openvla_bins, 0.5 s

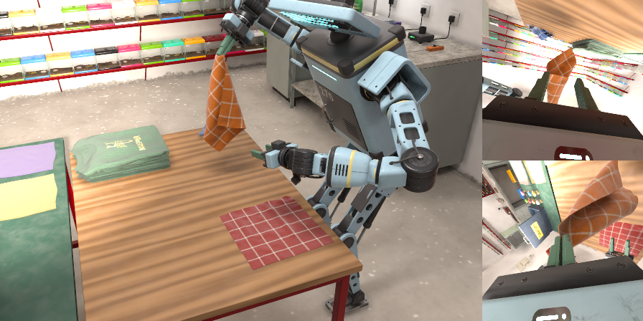R -66 -358 1501, -54 84 -8, 66 48 57, 3. L 68 -33 1478, -56 -18 81, -81 32 -50, 49. Base. Camera 1693, -2 -86 -50

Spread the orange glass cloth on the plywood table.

127 128 128 128 107 115 10 122 121 133 135 131 135 113 128 128 128
